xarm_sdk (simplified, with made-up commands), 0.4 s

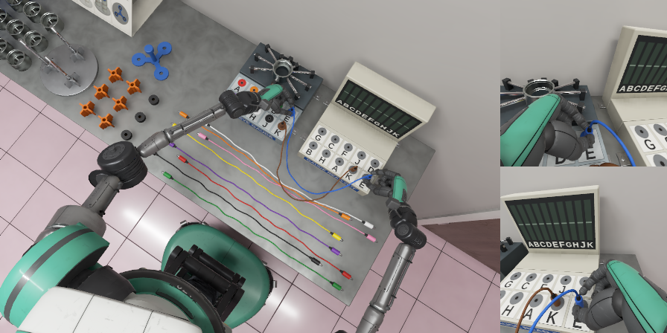R 626 -267 900, 11 66 -75, 99 -15 1, 9, tips 15 30 125, 15 64 126, 6 43 73, -10 40 66, -22 39 58. L 684 56 894, 12 -67 -73, -99 -14 -4, 1, tips 18 -36 124, 17 -59 125, 7 -45 62, -10 -43 56, -22 -41 51. Base. Camera 275 -58 1877, 18 12 -98, 54 -84 0
right.set_servo_cartesian([626.1, -266.8, 900.5, 179.3, -41.7, 81.9])
right.set_gripper_position(80)
right.move_thumb(15.2, 29.6, 124.8)
right.move_index(15.3, 64.2, 125.8)
right.move_middle(6.3, 43.2, 73.3)
right.move_ring(-10.1, 40.4, 65.9)
right.move_little(-21.7, 39.1, 57.5)
left.set_servo_cartesian([683.9, 56.3, 893.8, -177.3, -42.8, -84.0])
left.set_gripper_position(8)
left.move_thumb(17.7, -36.3, 124.0)
left.move_index(16.6, -59.2, 125.5)
left.move_middle(6.5, -45.1, 62.3)
left.move_ring(-10.4, -42.8, 55.9)
left.move_little(-22.2, -41.5, 50.9)
base.move(0.0, 0.0, 0.0)

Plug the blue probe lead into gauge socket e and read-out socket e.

right.set_servo_cartesian([626.2, -266.5, 909.9, 180.0, -39.3, 81.5])
right.set_gripper_position(84)
right.move_thumb(15.3, 29.4, 125.0)
right.move_index(15.1, 64.2, 125.8)
right.move_middle(6.5, 43.7, 74.3)
right.move_ring(-10.2, 40.0, 65.9)
right.move_little(-20.8, 39.2, 58.9)
left.set_servo_cartesian([683.9, 56.6, 893.0, -177.3, -42.7, -84.0])
left.set_gripper_position(0)
left.move_thumb(19.4, -48.3, 119.9)
left.move_index(17.6, -46.5, 121.5)
left.move_middle(6.5, -45.1, 62.2)
left.move_ring(-10.5, -42.9, 55.5)
left.move_little(-21.6, -41.7, 51.7)
base.move(-0.1, 0.1, 0.0)
